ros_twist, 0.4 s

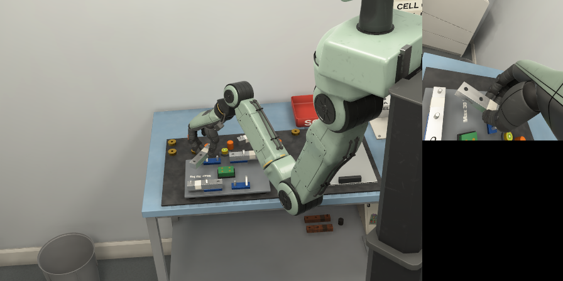R 644 -78 116, 1 1 -100, 97 22 1, 18, tips 20 38 148, 31 75 150, 7 75 150, -13 51 68. Base. Camera -502 911 1222, 61 -54 -58, -70 -71 -8

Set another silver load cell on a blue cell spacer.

twist: {linear: {x: -0.159, y: -0.041, z: 0.000}, angular: {x: 0.00, y: -0.01, z: -0.94}}
gripper: {position: 0.003}
thumb: {thumb_x: 0.000, thumb_y: 0.000, thumb_z: 0.000}
index: {index_x: 0.000, index_y: 0.000, index_z: 0.000}
middle: {middle_x: 0.000, middle_y: 0.000, middle_z: 0.000}
ring: {ring_x: 0.000, ring_y: 0.000, ring_z: 0.000}
cmd_vel: {linear: {x: 0.000, y: 0.000}, angular: {z: 0.000}}
